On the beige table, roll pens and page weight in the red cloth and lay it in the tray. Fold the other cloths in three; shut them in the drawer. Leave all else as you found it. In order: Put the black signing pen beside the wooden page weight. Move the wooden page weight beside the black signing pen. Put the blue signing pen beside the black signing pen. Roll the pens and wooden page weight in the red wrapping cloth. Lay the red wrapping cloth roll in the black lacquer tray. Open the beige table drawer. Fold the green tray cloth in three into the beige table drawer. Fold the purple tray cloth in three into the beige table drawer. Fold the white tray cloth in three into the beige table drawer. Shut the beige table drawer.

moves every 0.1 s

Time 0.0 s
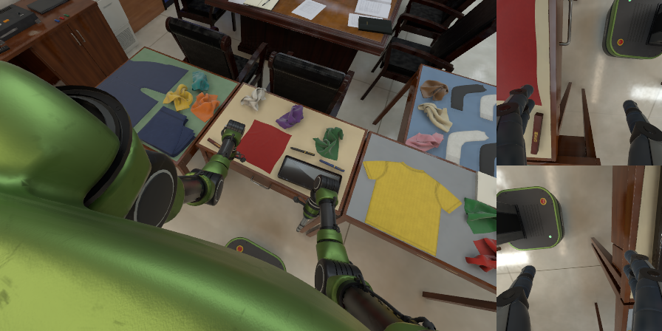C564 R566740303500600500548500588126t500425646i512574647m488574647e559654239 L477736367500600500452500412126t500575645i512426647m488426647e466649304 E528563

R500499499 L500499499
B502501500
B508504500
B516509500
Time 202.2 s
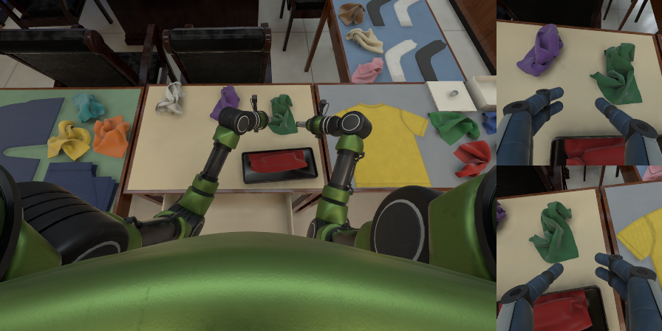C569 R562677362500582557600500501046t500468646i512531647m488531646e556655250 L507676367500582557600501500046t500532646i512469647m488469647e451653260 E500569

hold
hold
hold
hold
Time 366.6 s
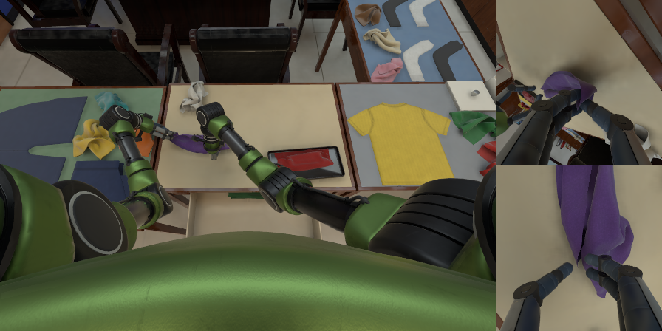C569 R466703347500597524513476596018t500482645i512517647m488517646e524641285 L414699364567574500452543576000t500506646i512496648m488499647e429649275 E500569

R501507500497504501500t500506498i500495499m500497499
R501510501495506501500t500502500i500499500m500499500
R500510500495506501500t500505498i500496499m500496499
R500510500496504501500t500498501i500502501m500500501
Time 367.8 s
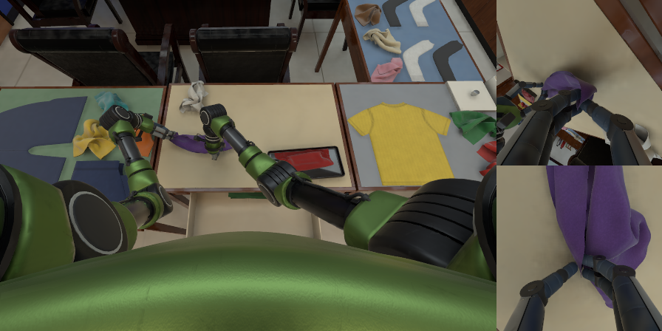C569 R466710348500598517521483596003t500489646i512509647m488510646e523638288 L414699364567574500452543576000t500506646i512496648m488499647e429649275 E500569

Rt500505500i500495500m500495500
Rt500505500i500495500m500495500
Rt500505500i500495500m500495500
Rt500505500i500495500m500495500
Rt500506499i500494499m500494499
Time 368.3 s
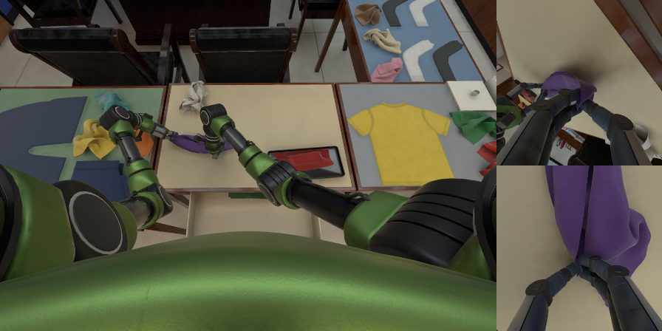C569 R466710348500598517521483596000t500493647i512506648m488505648e523638288 L414699364567574500452543576000t500506646i512496648m488499647e429649275 E500569

Rt500507497i500494498m500495498
Rt500513494i500489495m500490496
Rt500517491i500486493m500487494
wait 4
R501498499 L501498499
R501491498504500500500 L501492498499497499500
R502483498509500500500 L501485497499494499500
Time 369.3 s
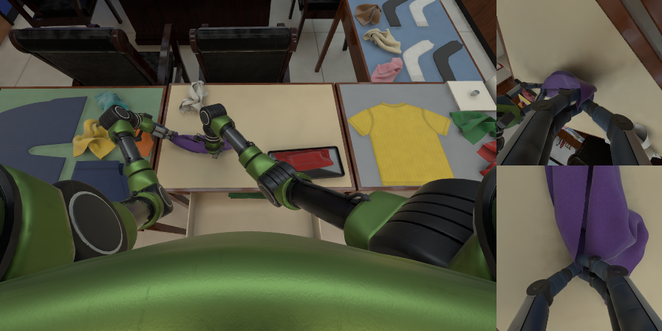C569 R466709348500598519521481596000t500495646i512505648m488504647e523638288 L414698364567574501451544575000t500506646i512496648m488499647e429649275 E500569

R502476497512500500500 L501479497498491499500
R503473497514500500500 L502477497498490498500
R506470498515500500500 L503474497497486497500
R509467501515499500500 L505473497497482495500
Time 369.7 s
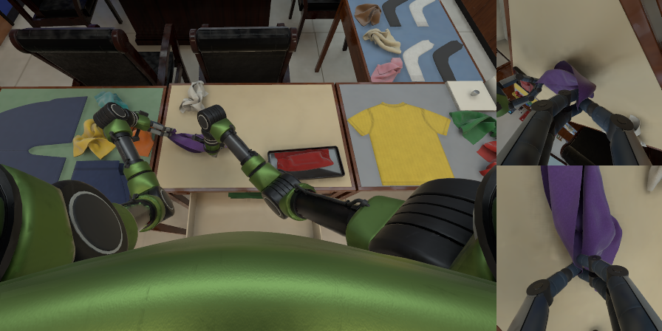C569 R467700348500594534520466592000t500495646i512505648m488504647e527643281 L414690363568573508443547567000t500506646i512496648m488499647e430650273 E500569

R511465503515499500500 L506472497496478494500
R512464503516499500500 L507471497495477493500
R512463503516500499500 L507470497495476493500
R512463503516500499500 L508470497495476493500
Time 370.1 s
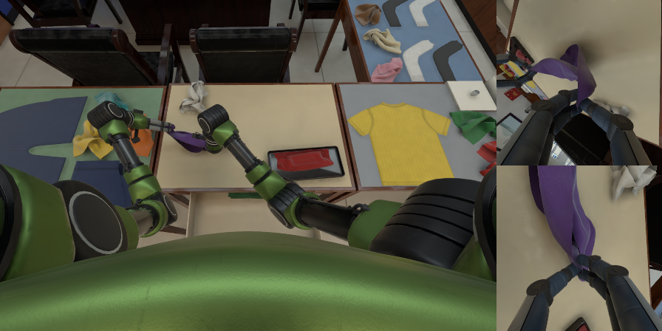C569 R470688350500586550519451585000t500495646i512505648m488503647e531647274 L416681363570568523431555548000t500506646i512496648m488499647e432651269 E500569

R513464504516500499500 L508470497496476493500
R513464504516499499500 L508470497496476493500
R513464504516499499500 L507471497495477493500
R513464503516499499500 L508470497495477493500
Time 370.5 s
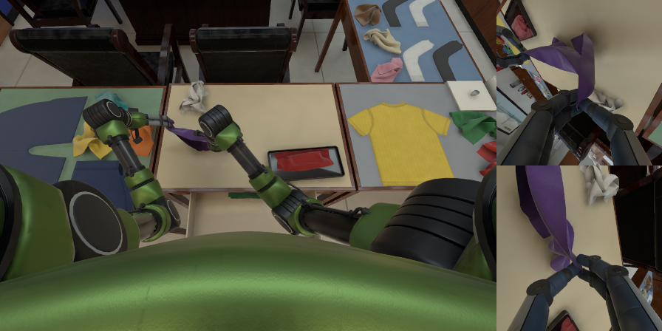C569 R474676352500576565518436575000t500495646i512504648m488503647e534649270 L418671363566564538426562525000t500506646i512496648m488499647e434652266 E500569

R514464503516499499500 L509471497495477493500
R516465504516499500500 L512470497496476492500
R519465504514499500500 L515470498498477490500
R523466505513500499500 L518470498499477489500
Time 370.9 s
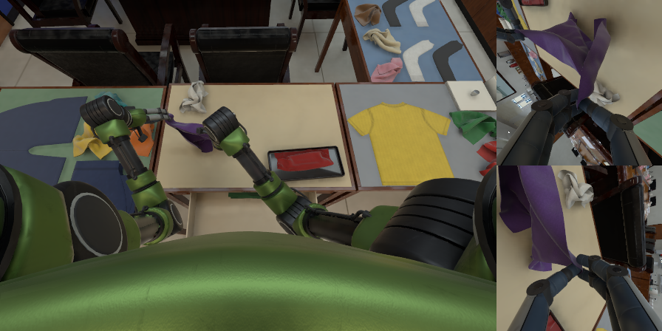C569 R479664354499564577517424563000t500495646i512504647m488503647e537651266 L422662362560560553428570502000t500506646i512496648m488499647e436653264 E500569

R527467505511500499500 L522470497501477488500
R529468506511500499500 L525470497501477487500
R530468506511500499500 L526469497502477487500
R530468505511500499500 L527470498502477487500
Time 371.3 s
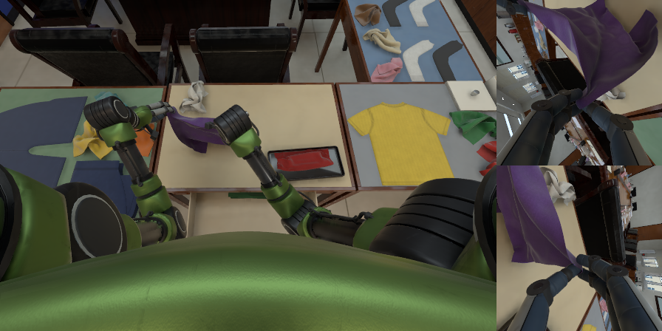C569 R488654356499554584516417554000t500495646i512504647m488503647e541652263 L429652362551552569440579486000t500506646i512496648m488499647e440654259 E500569

R531467506511500499500 L527470498502477487500
R531468506510500499500 L527470498502477487500
R531468506510500499500 L527469498502478487500
R531469505510500499500 L528470498502478487500
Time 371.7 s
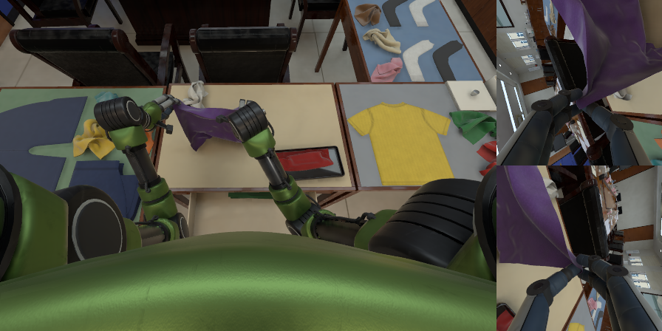C569 R498643359500544590515411544000t500495646i512504647m488503647e544653262 L437642362538543581458587474000t500506646i512496648m488499647e442654256 E500569

R531470505511500499500 L528471498502477486500
R532472504510500499500 L529473498502477487500
R533476504509500498500 L530477498502480487500
R534480503506500498500 L532481498503483488500
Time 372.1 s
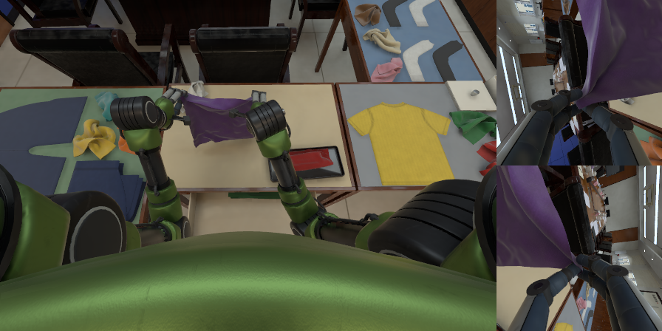C569 R508634361500535594514407534000t500495646i512504647m488503647e547654259 L446634362523537590478592468000t500506646i512496648m488499647e444654254 E500569

R535485503504499498500 L533485499503485489500
R536487502504499498500 L534488499504485490500
R537488502504500498500 L535490499504486490500
R537489501503500498500 L535490498504486490500
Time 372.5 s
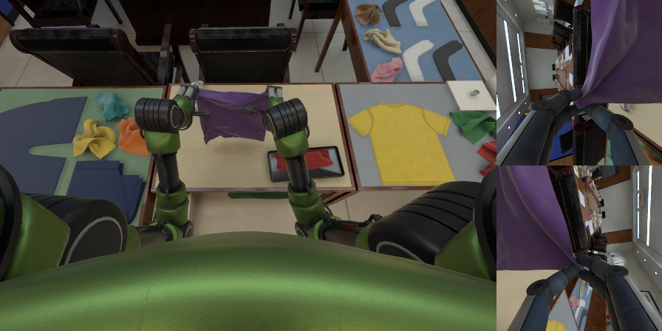C569 R520630362499531595511405531000t500495646i512504647m488503647e550654257 L457630363511532594494595469000t500506646i512496648m488499647e445654253 E500569

R537489501503500498500 L535490498503486490500
R535490501503500497500 L533490498503486490500
R525493501 L524493499
L513496499502495496500
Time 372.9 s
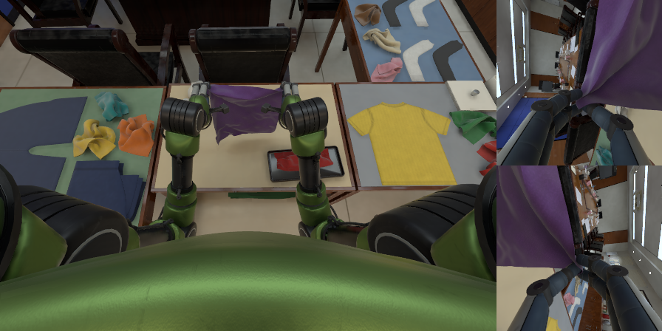C569 R530627363500528596509404528000t500495646i512504647m488503647e552654255 L466627362500528596508596472000t500506646i512496648m488499647e447654255 E500569

hold
hold
hold
hold
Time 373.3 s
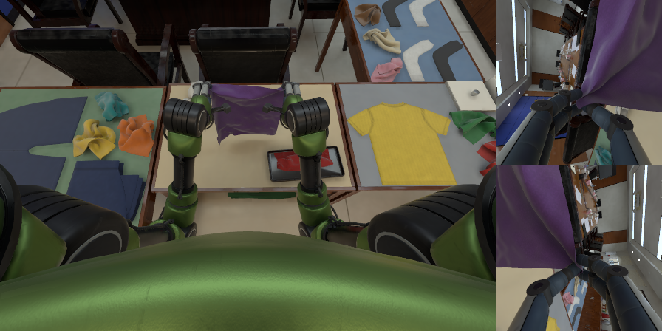C569 R531627363500528596509404528000t500495646i512504647m488503647e552654255 L467627363500527596509596473000t500506646i512496648m488499647e447654255 E500569

hold
hold
hold
hold
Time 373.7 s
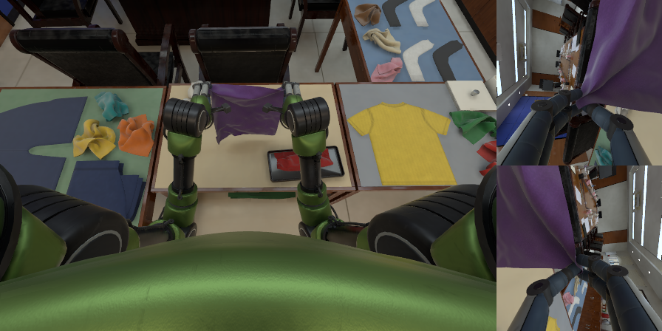C569 R531627363500528596509404528000t500495646i512504647m488503647e552654255 L467627363500527596509596473000t500506646i512496648m488499647e447654255 E500569

hold
hold
hold
hold
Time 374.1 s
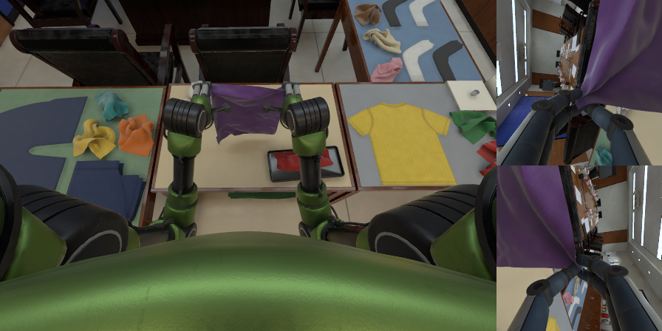C569 R531627363500528596509404528000t500495646i512504647m488503647e552654255 L467627363500527596509596473000t500506646i512496648m488499647e447654254 E500569

hold
hold
hold
hold
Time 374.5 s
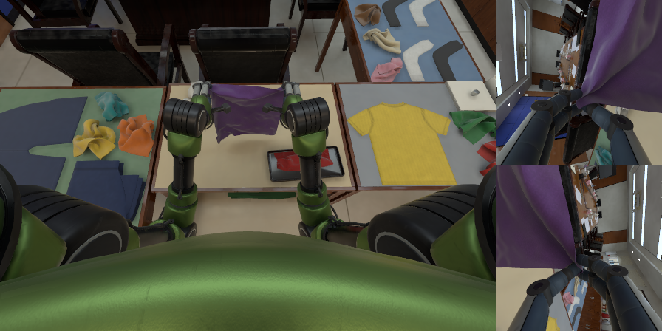C569 R531627363500528596509404528000t500495646i512504647m488503647e552654255 L467627363500527596509596473000t500506646i512496648m488499647e447654254 E500569

hold
hold
hold
hold
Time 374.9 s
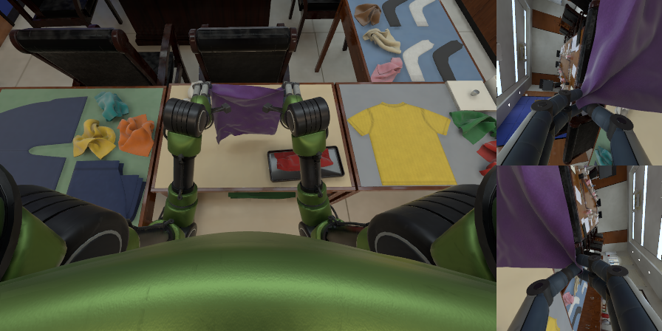C569 R531627363500528596509404528000t500495646i512504647m488503647e552654255 L467627363500527596509596473000t500506646i512496648m488499647e447654255 E500569

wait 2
R501495499502500500500 L499496498501500500500
R502491499503500500500 L498491498502500500500
R503488499504500500500 L497488498504500500500
R503487499504500500500 L497486499504500500500
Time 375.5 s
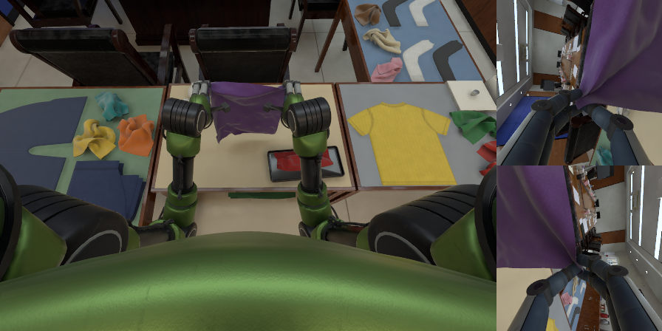C569 R531625363500526597509404526000t500495646i512504647m488503647e552654255 L467625362500526597509596474000t500506646i512496648m488499647e447654255 E500569

R503486499504500500500 L496486499504500500500
R503486499504500500500 L497487499504500500500
L498491499
R502495498502500500500
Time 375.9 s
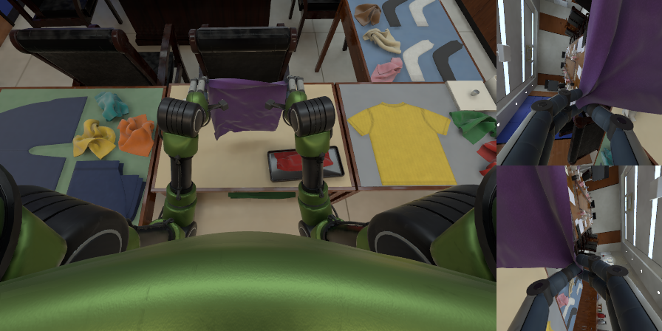C569 R532621363500522598509403522000t500495646i512504647m488503647e552654256 L466621362500522598509597478000t500506646i512496648m488499647e447654255 E500569

R501498498 L499497499
hold
R500499499
hold
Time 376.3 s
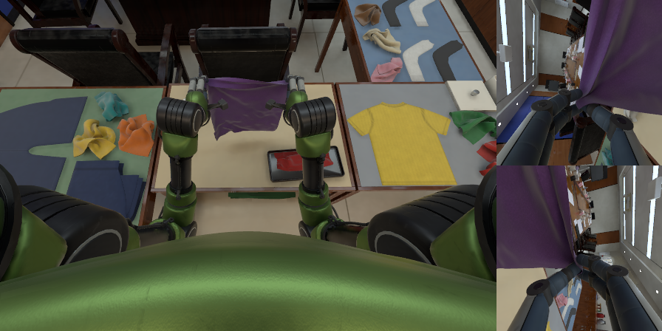C569 R532620363500521598509403521000t500495646i512504647m488503647e552654256 L466620362500521598509597479000t500506646i512496648m488499647e447654255 E500569

hold
hold
B499500500
B493499500
B482496500
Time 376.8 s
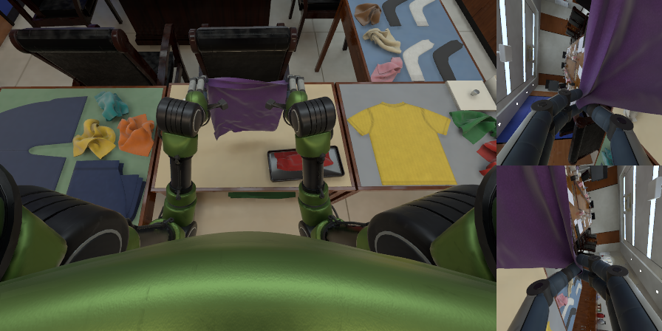C569 R532620362500521598509403521000t500495646i512504647m488503647e552654255 L466620362500522598509597479000t500506646i512496648m488499647e447654254 E500569

B469493500
B457491500
B447490500
B441488500
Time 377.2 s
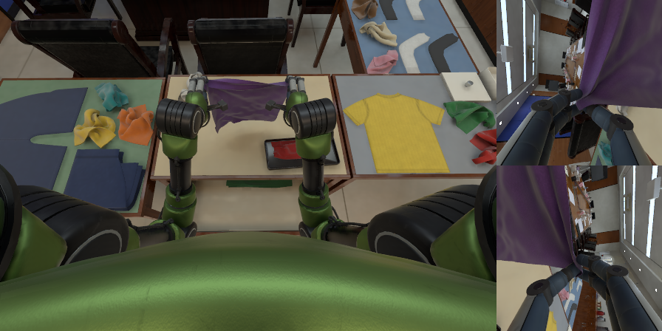C569 R532620361500521598509403521000t500495646i512504647m488503647e552654254 L465620361500521598509597479000t500506646i512496648m488499647e447654254 E500569

B439488500
B439488500
B443489500
B449489500
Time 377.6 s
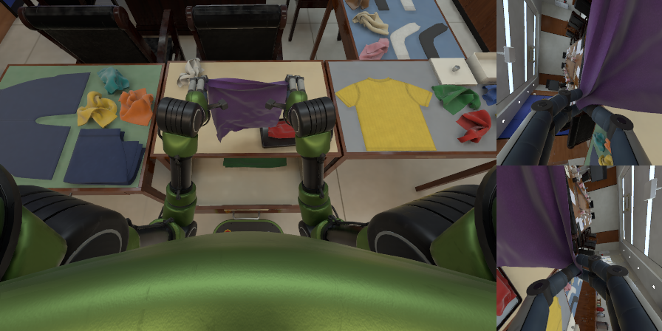C569 R532620363500521598509403521000t500495646i512504647m488503647e552654257 L465620363500521598509597479000t500506646i512496648m488499647e447654256 E500569

B458491500
B469494500
B482497499
hold
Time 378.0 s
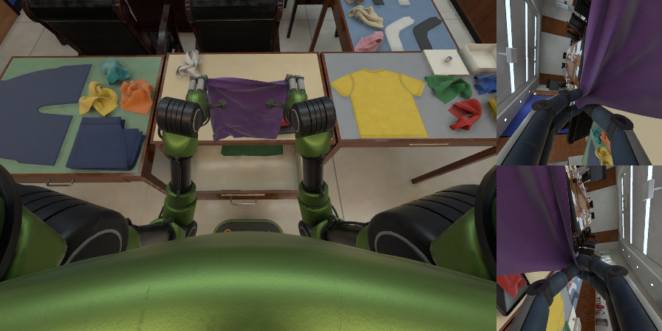C569 R532620364500520598509402520000t500495646i512504647m488503647e552654258 L465620363500521598508597479000t500506646i512496648m488499647e447654258 E500569

hold
hold
hold
hold
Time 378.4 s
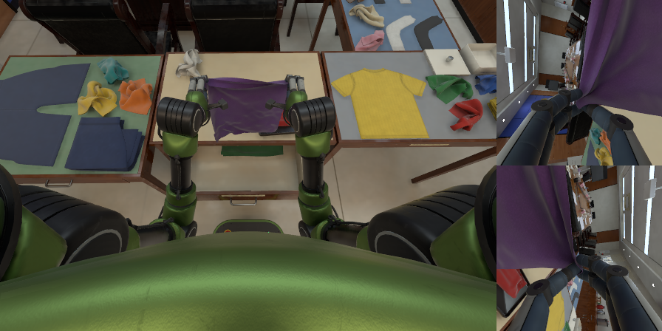C569 R533621363500521598509403521000t500495646i512504647m488503647e552654255 L466621362500522598509597478000t500506646i512496648m488499647e447654254 E500569

hold
hold
hold
hold
